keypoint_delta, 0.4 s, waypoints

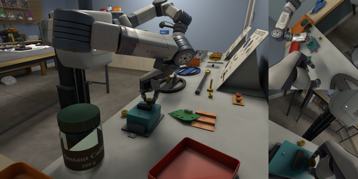R 56 274 612, 0 100 1, -77 -1 64, 11, tips 15 29 124, 16 65 125, 7 45 63, -10 43 56, -22 42 51. L 183 175 865, 0 100 0, 47 0 88, 20, tips 15 -22 124, 15 -71 126, 6 -44 74, -10 -40 66, -22 -39 60. Camera 354, 0 35 93, 100 1 0

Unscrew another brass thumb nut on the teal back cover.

R500500500494500524503500475t502515496i502484495m500499500r500499500l501499501 L500499500497501496501501504t500500500i499500500m500500500r500500500l501500500
